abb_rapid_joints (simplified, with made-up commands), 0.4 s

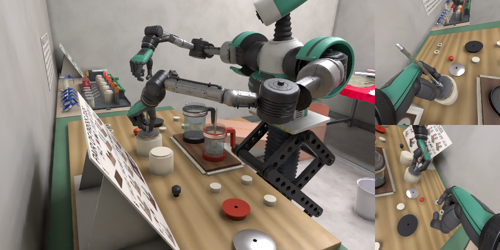R joints 91 74 -67 105 98 -70 -9, 512 -277 224, 0 0 -100, 77 64 0, 11, tips 18 28 107, 17 66 108, 7 43 74, -10 40 66, -21 39 59. L joints 86 24 -77 73 98 -60 -5, 570 -34 116, -24 -17 -96, -59 81 1, 8, tips 14 -35 124, 24 -57 125, 7 -59 125, -10 -43 56, -22 -42 51. Torso joints 231. Base. Camera 799 831 466, -38 -85 -36, -92 40 1
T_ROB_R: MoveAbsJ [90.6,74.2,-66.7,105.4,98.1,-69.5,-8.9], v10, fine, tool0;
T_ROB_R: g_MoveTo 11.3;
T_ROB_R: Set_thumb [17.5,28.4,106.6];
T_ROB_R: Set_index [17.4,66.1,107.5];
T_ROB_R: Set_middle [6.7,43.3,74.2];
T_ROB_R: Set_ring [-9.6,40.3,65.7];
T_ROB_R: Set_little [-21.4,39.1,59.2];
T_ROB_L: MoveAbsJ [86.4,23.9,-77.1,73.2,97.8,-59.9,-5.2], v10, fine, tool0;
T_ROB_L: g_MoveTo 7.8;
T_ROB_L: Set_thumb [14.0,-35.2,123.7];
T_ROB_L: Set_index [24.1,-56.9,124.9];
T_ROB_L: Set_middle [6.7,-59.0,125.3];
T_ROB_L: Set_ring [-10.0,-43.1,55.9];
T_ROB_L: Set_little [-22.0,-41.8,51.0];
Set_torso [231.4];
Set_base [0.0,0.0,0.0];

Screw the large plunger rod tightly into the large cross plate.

T_ROB_R: MoveAbsJ [90.6,74.1,-66.7,105.4,98.0,-69.5,-8.9], v10, fine, tool0;
T_ROB_R: g_MoveTo 11.8;
T_ROB_R: Set_thumb [17.3,27.9,105.8];
T_ROB_R: Set_index [17.8,65.7,107.3];
T_ROB_R: Set_middle [6.7,43.4,74.4];
T_ROB_R: Set_ring [-9.6,40.3,65.8];
T_ROB_R: Set_little [-21.2,39.2,59.3];
T_ROB_L: MoveAbsJ [88.4,30.0,-82.9,95.0,60.0,-58.4,63.0], v300, fine, tool0;
T_ROB_L: g_MoveTo 0.0;
T_ROB_L: Set_thumb [16.0,-47.2,119.7];
T_ROB_L: Set_index [22.4,-49.7,122.2];
T_ROB_L: Set_middle [6.5,-53.4,122.9];
T_ROB_L: Set_ring [-10.2,-42.5,56.2];
T_ROB_L: Set_little [-21.6,-41.9,51.1];
Set_base [-0.1,0.0,0.0];
